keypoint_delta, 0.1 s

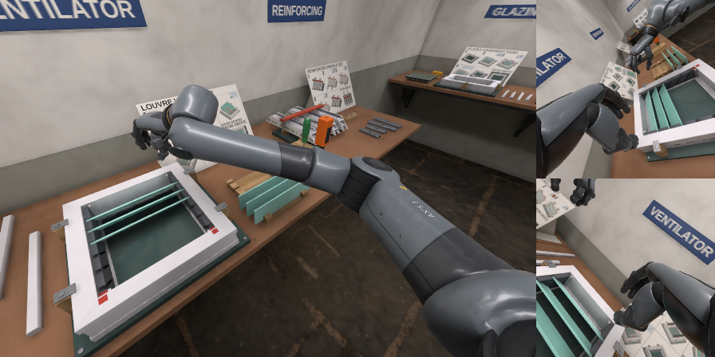R -299 277 456, -36 91 21, -80 -42 43, 35, tips 17 21 123, 26 72 124, 6 72 124, -13 40 66. L -543 202 284, 8 99 14, -52 16 -84, 42, tips 17 -17 123, 26 -76 124, 6 -76 125, -13 -40 67. Base. Camera 499, 0 63 77, 100 0 0

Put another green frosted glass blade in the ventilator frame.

R500500500t500500500i500500500m500500500r500500500 L500500500498501496502499503t500500500i500500500m500500499r500500501 B481500487
